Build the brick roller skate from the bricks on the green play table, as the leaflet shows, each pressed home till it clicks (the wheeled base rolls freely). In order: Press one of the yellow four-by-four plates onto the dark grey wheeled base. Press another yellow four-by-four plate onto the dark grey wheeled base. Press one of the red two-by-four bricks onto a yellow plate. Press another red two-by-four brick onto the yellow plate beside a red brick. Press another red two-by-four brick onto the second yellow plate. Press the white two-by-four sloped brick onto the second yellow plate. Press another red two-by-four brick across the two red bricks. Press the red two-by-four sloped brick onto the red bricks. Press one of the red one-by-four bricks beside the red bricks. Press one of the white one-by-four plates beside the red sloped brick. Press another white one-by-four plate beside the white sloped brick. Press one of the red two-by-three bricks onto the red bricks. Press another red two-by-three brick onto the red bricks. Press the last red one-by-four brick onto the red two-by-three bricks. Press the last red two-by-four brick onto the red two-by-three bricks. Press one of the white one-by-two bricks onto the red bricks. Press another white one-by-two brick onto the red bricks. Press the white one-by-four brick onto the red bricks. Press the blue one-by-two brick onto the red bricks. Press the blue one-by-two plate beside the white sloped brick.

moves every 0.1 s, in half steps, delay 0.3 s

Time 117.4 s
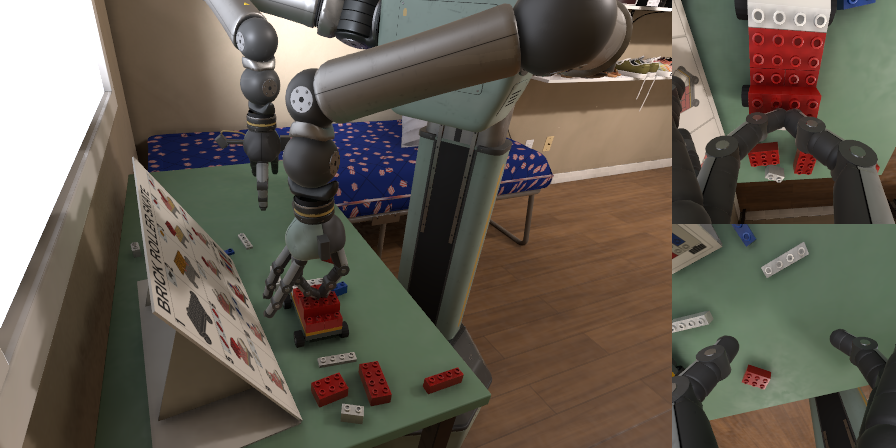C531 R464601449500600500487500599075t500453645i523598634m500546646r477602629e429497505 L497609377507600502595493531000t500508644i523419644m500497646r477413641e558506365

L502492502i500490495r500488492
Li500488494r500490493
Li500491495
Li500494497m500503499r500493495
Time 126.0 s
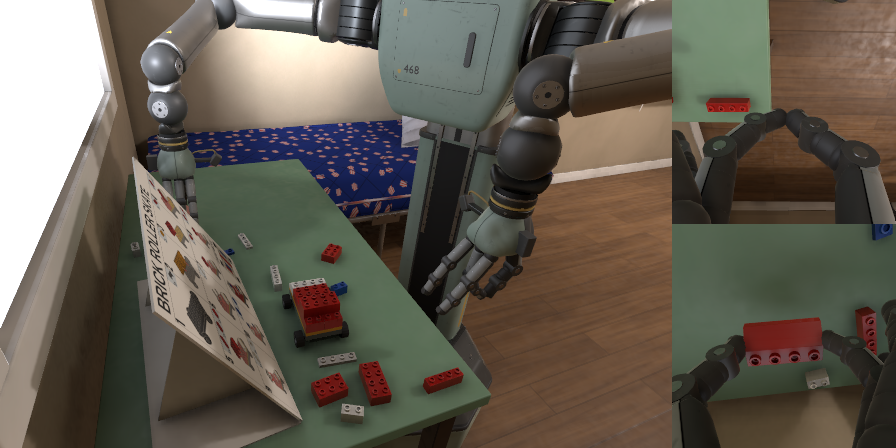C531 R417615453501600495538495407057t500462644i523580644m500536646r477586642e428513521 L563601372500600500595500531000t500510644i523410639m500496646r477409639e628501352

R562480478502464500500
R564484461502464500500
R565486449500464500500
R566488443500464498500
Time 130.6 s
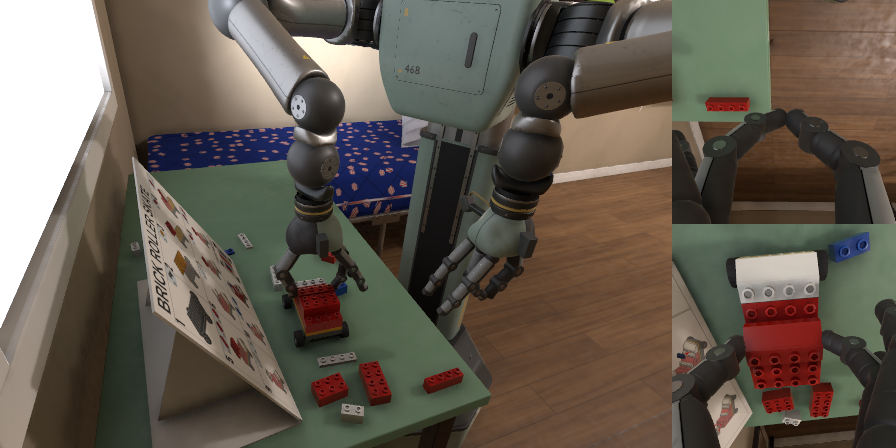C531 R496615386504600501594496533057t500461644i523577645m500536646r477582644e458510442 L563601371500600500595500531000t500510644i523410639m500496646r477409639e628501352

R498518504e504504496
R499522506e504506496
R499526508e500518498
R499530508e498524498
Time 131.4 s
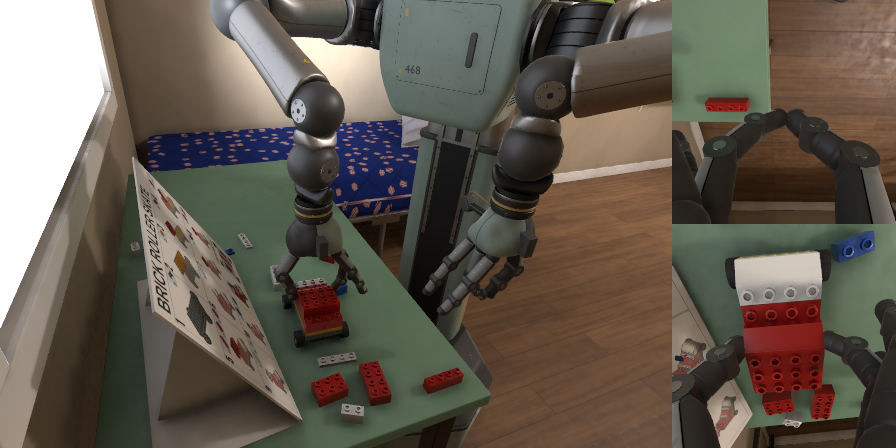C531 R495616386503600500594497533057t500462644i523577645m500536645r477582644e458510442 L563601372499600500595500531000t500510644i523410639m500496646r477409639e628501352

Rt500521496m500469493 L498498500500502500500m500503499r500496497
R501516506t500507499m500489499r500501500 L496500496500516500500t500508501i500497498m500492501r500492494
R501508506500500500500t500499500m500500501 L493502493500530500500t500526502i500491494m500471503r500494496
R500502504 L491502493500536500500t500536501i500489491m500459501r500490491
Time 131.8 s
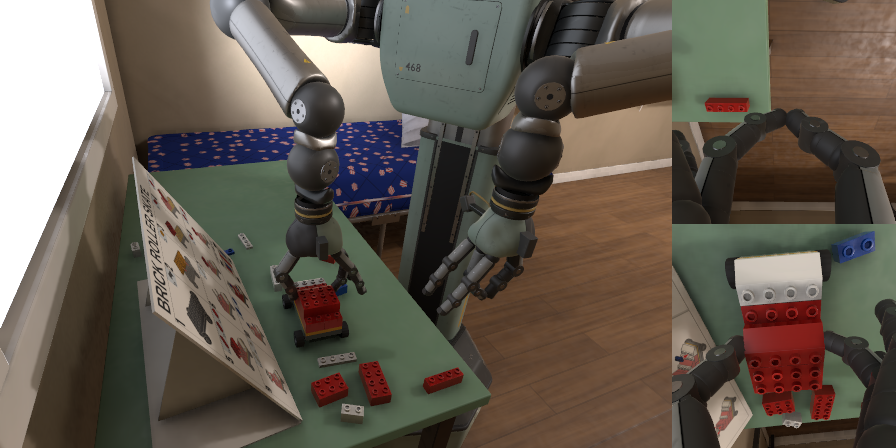C531 R495616386503600500594497533057t500462644i523577645m500536645r477581644e458510442 L563601372500600500595500531000t500510644i523410639m500496646r477409639e628501352

R502496502t500499500m500499500 L493502493498536500500t500532499i500491493m500465499r500493494
Rm500500499 L493502495498536500500m500480498
R502492504t500497500m500502499 L493502495500538500500
R500476504t500493500i500508496m500506500r500507496 L493502495500538500500
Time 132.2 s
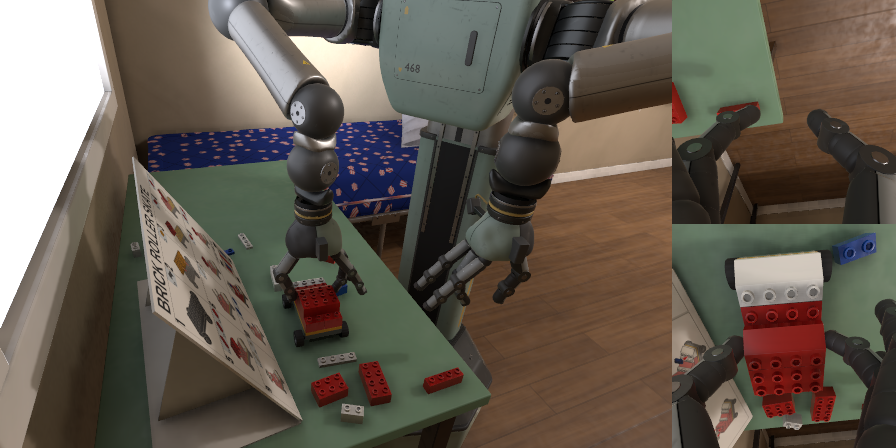C531 R495617386503600500594497533061t500460644i523577645m500539646r477582644e458510442 L562602370500600501600500510051t500534646i523401632m500466649r477401633e627501352

R497458508t500492501i500515492m500507501r500511493 L493502493500536502500t500501500m500500499
R485450530t500494501i500516491m500505501r500511493 L493504493500536502500
R472454555500500502500t500498501i500514490r500509493 L493504495500536500500
R462468576i500511492r500508494 L491502495500536500500
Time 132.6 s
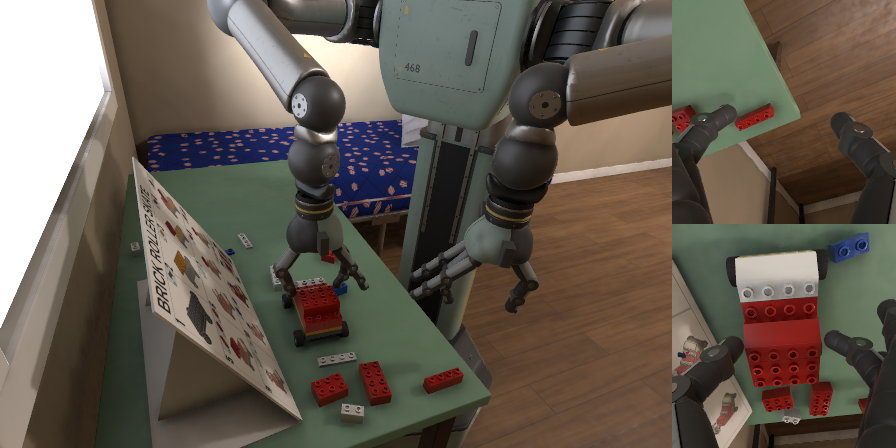C531 R496613386503600500594497533069t500456644i523581644m500542645r477586642e458509442 L560603368499600500598501481078t500549645i523397629m500453647r477397629e626501352

R455484587i500508493r500504497 L489502493500536500500e488494499
R455492591500500502500i500505496r500505496e447488572 L491504493500536500500e488494499
R455492591i500502498r500504496e455484573 L493502493500536500500e490498497
R455490591i500504497r500504496e456486577 L493502493500536502500e490498501
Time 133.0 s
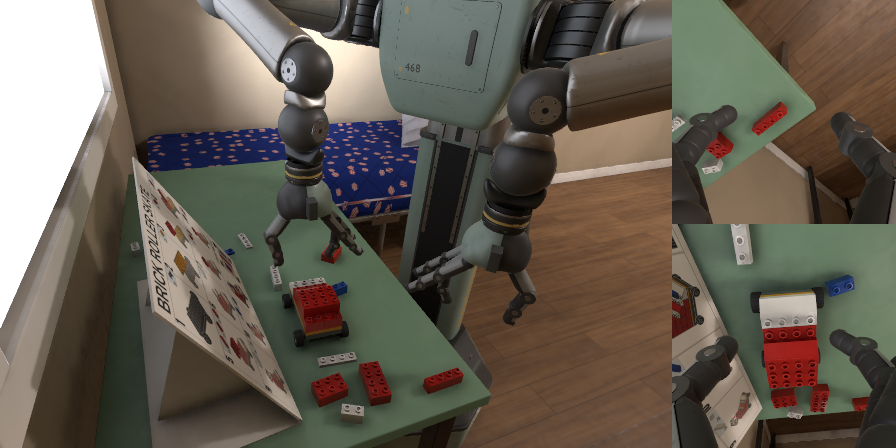C531 R489605399503600500594498533076t500452645i523599632m500545646r477596635e449502451 L559604366499600501589501455077t500549645i523397629m500454646r477397629e625502351

R455492593r500504496 L493504493500536502500
R455494593500500502500i500502498r500502498 L493504493500538500500
R453492591 L493502493500538500500
R455492589502500502500 L493502493500536500500
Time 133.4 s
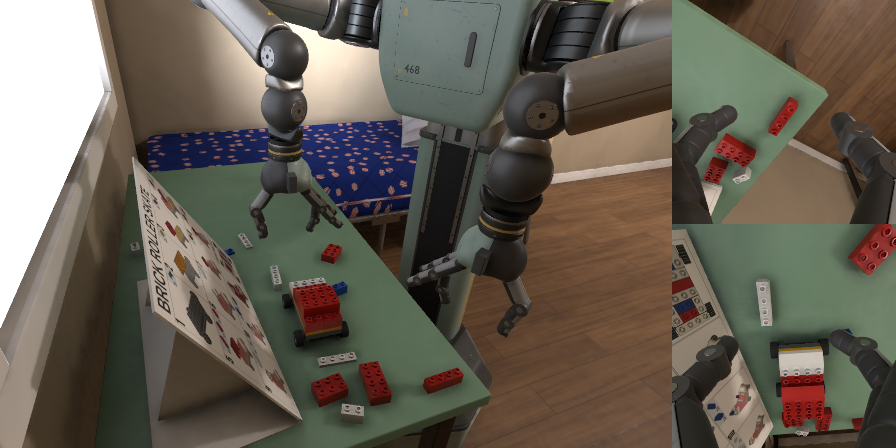C531 R479603418502600500594498533075t500452645i523602630m500545646r477598633e438500468 L557605364499600501574502433077t500549645i523397629m500454646r477397629e623501351

R457492589r500502498e481496592 L493504493500536500500
R462494580 L493504493500536500500
R470494563500500502500 L493504493500536502500
R484498536 L493504493500536502500
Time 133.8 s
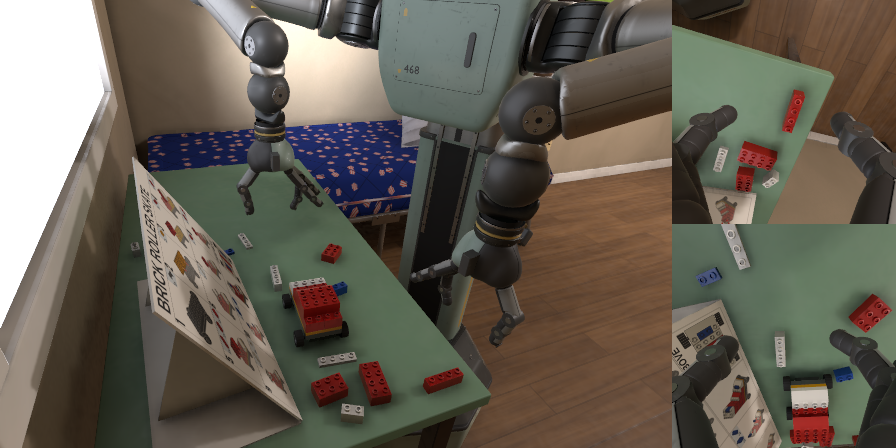C531 R469601438501600500594499533075t500452645i523603629m500545646r477597634e431499490 L555606362500600502552502415077t500549645i523397629m500454646r477397629e621501351

L495504490500536500500
Rr500505496 L495504490500536500500e480490500
L493506491500538500500e480490500
L493504493500536500500
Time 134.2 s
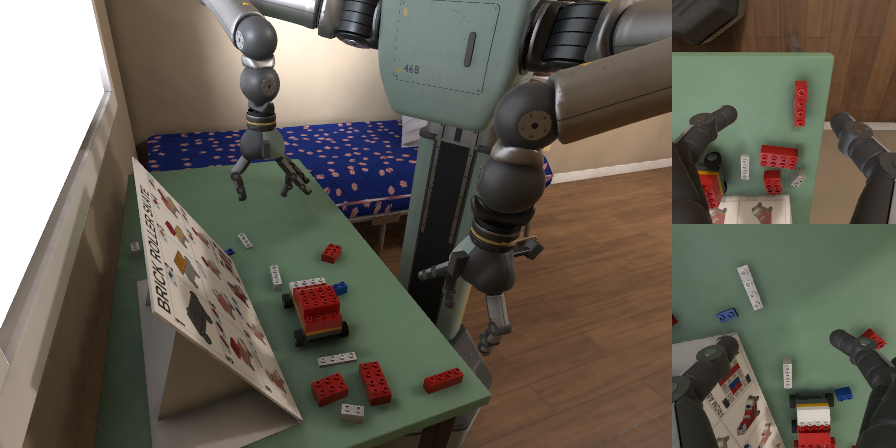C531 R464601449500600500594500533075t500452645i523603629m500545646r477595635e429500506 L554607360500600502526502404077t500549645i523397629m500454646r477397629e619501351

Rr500504496 L495504494502536500500
Rr500503497 L495504492500536502500e494516497
Rr500503497 L495506492500536500500e495522494
L495508494500536500500e488512497
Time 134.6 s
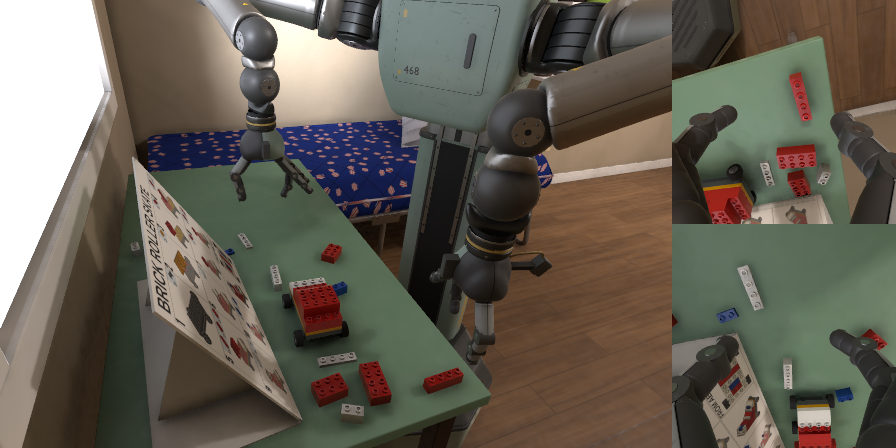C531 R464601449500600500594500533075t500452645i523603629m500545646r477600632e429500506 L552608358501600503499503400077t500549645i523397629m500454646r477397629e616499351

L493508495500538500500
L495506494500536500500
L495506494500536500500
L495508494500536500500
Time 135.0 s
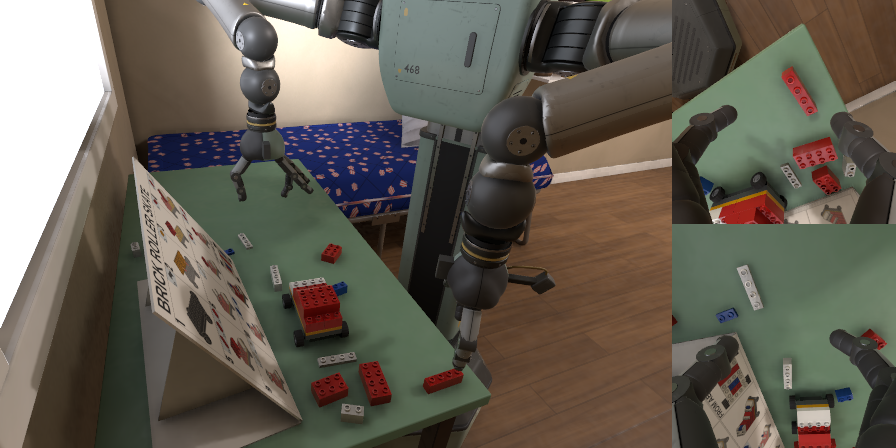C531 R464601449500600500594500533075t500452645i523603629m500545646r477599632e429500505 L551610356501600503471503404077t500549645i523397629m500454646r477397629e614502350

L496510496502536500500
L498510496502536500500
L498510496500538500500e494516497
L500510498500536500500
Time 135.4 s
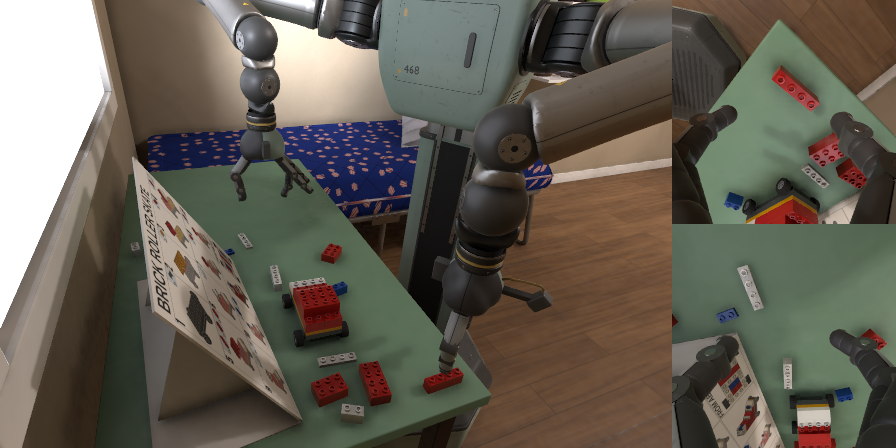C531 R464601449500600500594500533075t500452645i523603629m500545646r477599632e429500506 L549612354502600503446503416077t500549645i523397629m500454646r477397629e611502350

L500512500500536500500
L500512500500538500500
R500498502 L500512500500536500500
L500514502500532500500
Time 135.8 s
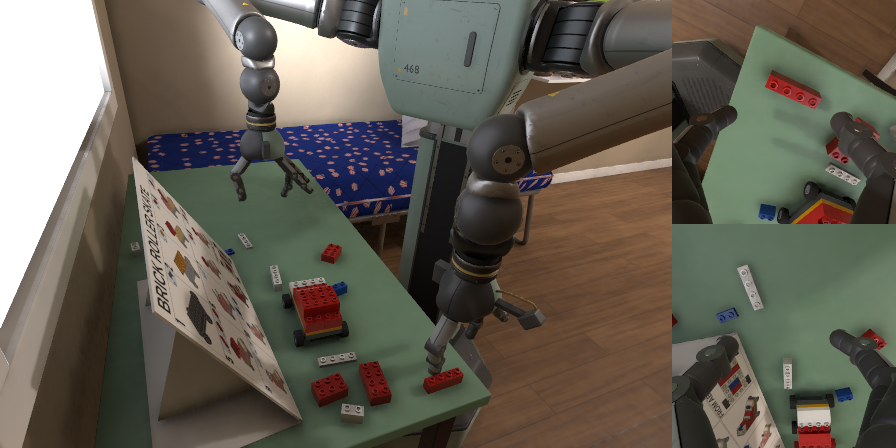C531 R464601449500600500594500533075t500452645i523603629m500545646r477599632e429500505 L549615353504600503425504434077t500549645i523397629m500454646r477397629e610504350

L502514502500528500500
L502508502500518502500
hold
L500500502500500500500
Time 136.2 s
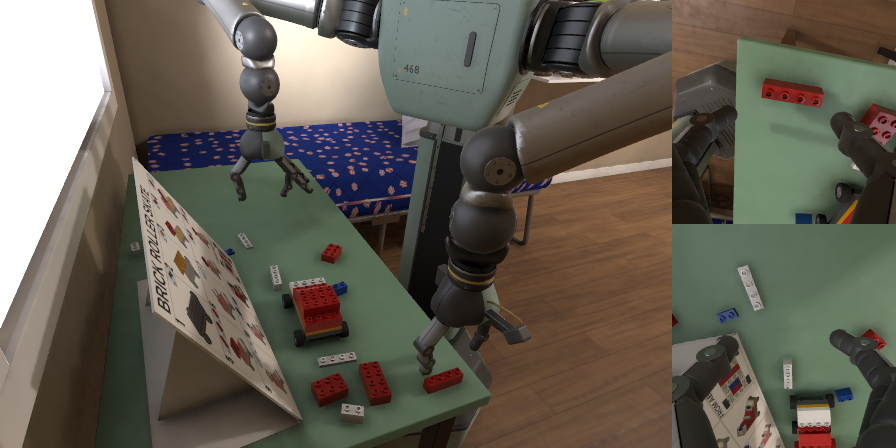C531 R464601449500600500594500533075t500452645i523603629m500545646r477599632e429500506 L549618354505600502410505456077t500549645i523397629m500454646r477397629e607505349

hold
hold
L502498500
hold
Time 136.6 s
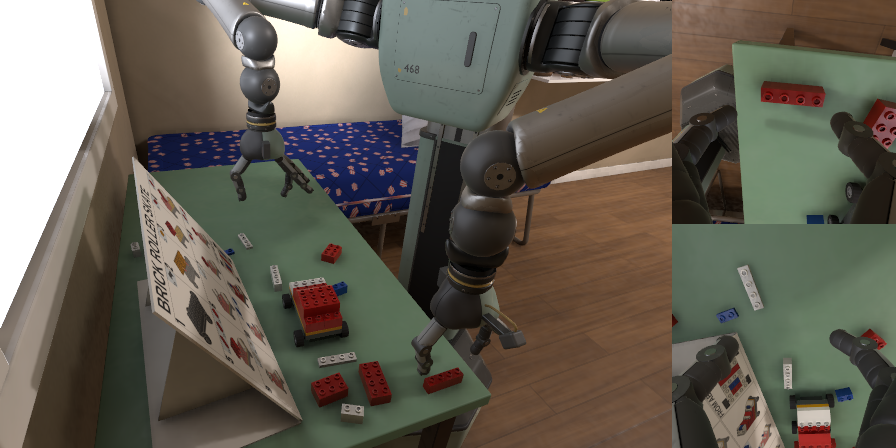C531 R464601449500600500594500533075t500452645i523603629m500545646r477599632e429500506 L549619354504600502408504461077t500549645i523397629m500454646r477397629e607505349

L500510498
L494530497500502500500
L494544497e484540498
L496544496e494544497
L500532500
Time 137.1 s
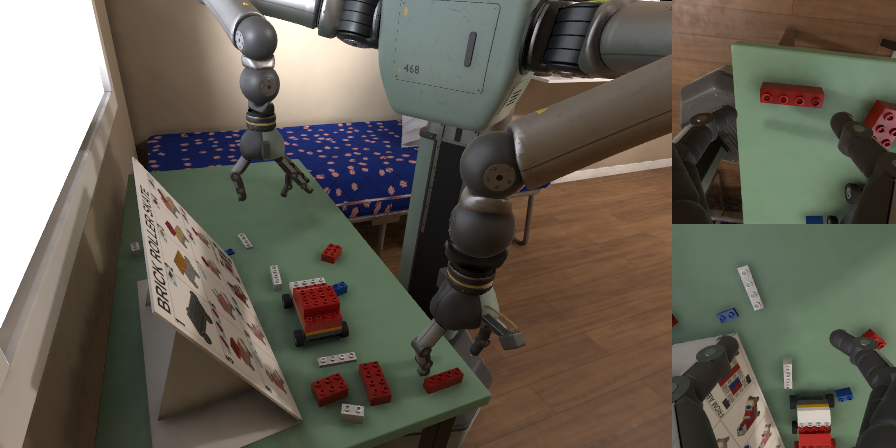C531 R464601449500600500594500533075t500452645i523603629m500545646r477599632e429500506 L548620353504600502408504461077t500549645i523397629m500454646r477397629e607506349

hold
hold
hold
hold
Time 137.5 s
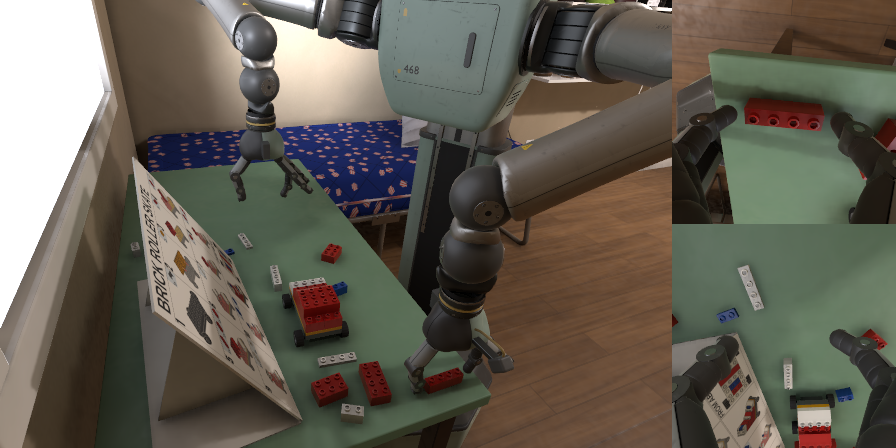C531 R464601449500600500594500533075t500452645i523603629m500545646r477599632e429500506 L547629352505600502408505462077t500549645i523397629m500454646r477397629e604514349

Lt500496500m500504500
Lt500493500m500507500
Lt500490500m500510500
Lt500490500m500505500
Lt500496500m500505500
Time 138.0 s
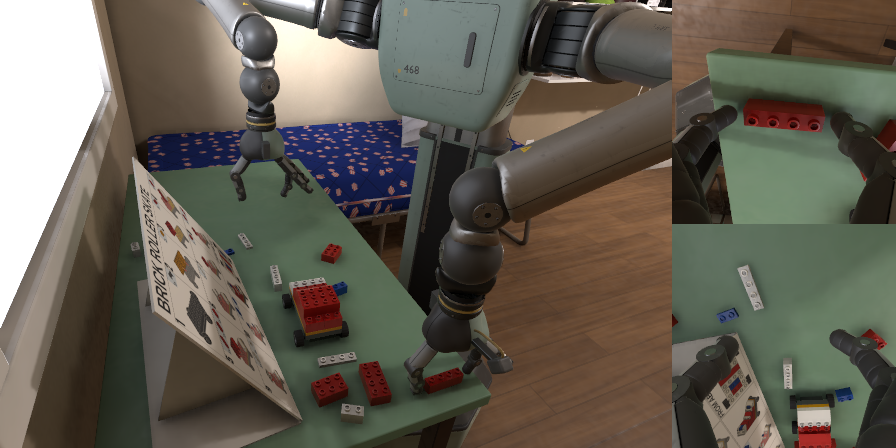C531 R464601449500600500594500533075t500452645i523603629m500545646r477599632e429500506 L547629352504600502408505462076t500548645i523397629m500454646r477397629e604514349

Lt500496499m500509499
Lt500483497i500503502m500530493r500503502
Lt500470492i500506505m500545483r500506505
L502488502t500465489i500506505m500549479r500506505
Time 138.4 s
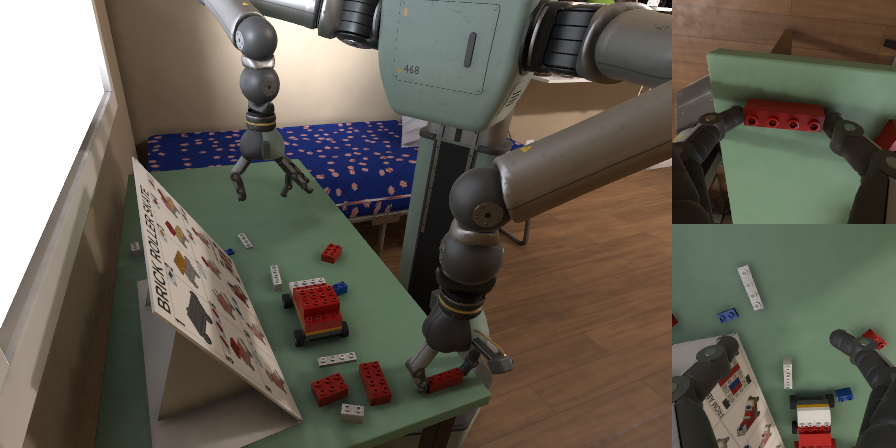C531 R464601449500600500594500533075t500452645i523603629m500545646r477599632e429500506 L547629352504600502408505462061t500540645i523397629m500461646r477397629e604514349

L502468502t500464489i500506505r500506505
L492448503500502500500t500467490i500506505m500546481r500506505
L481430508t500469491i500507505m500544483r500507505
L458432518500502500500t500470492i500506504m500542484r500507505
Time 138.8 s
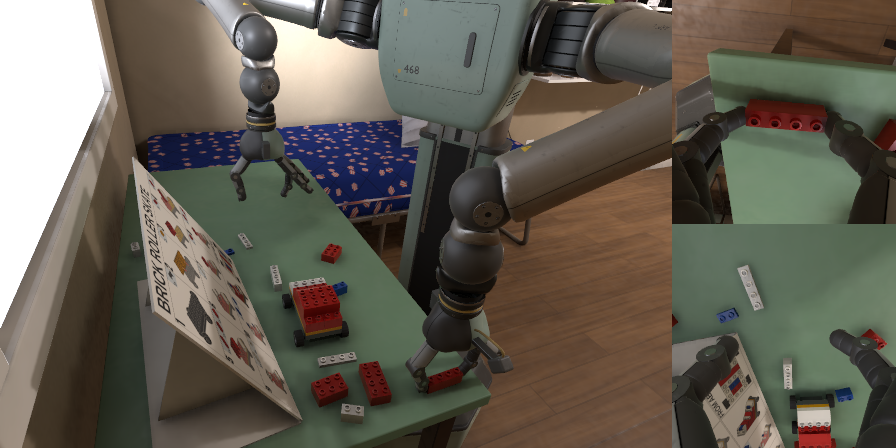C531 R464601449500600500594500533075t500452645i523603629m500545646r477599632e429500506 L547628352504600502408505462056t500539645i523402633m500465646r477402633e605513349

L433450529500502500500t500471492m500541485
L415468537500504500500t500472493i500504503m500540486r500504502
L408476540i500504503r500502501e407488516
L408480540500502500500i500503502m500539486r500502501
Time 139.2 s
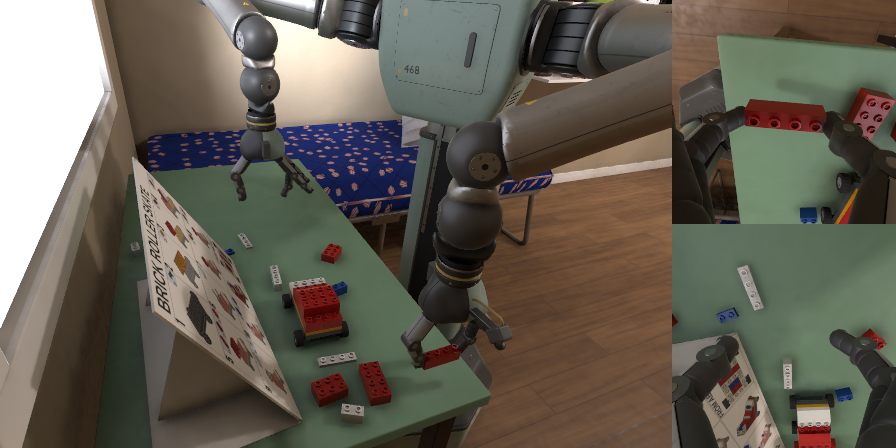C531 R464601449500600500594500533075t500452645i523603629m500545646r477599632e429500506 L543615354504600501407504463056t500539644i523410639m500465646r477410639e604507349

L408480540500504500500i500499499r500504502
L412482539
L415484537500502502500
L427490532500502502500r500503501
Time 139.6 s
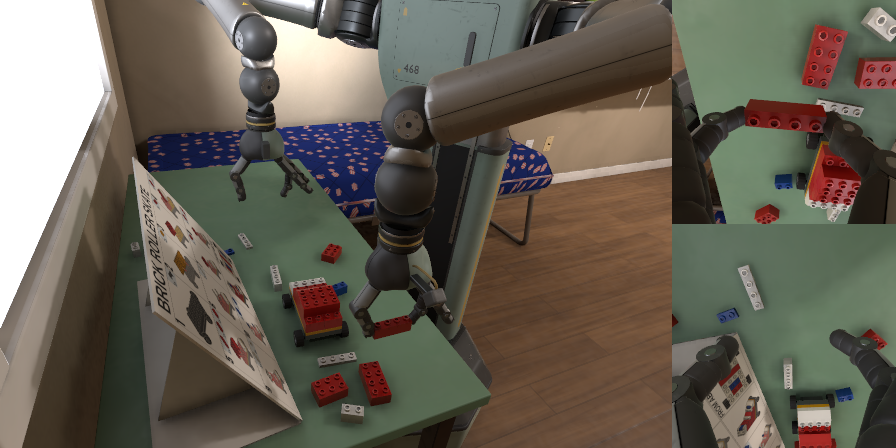C531 R464601449500600500594500533075t500452645i523603629m500545646r477599632e429500506 L523609362504600501406505465057t500539644i523414642m500464646r477413641e585504352

L446502524
L469508515r500503501
L490504505r500503501
hold
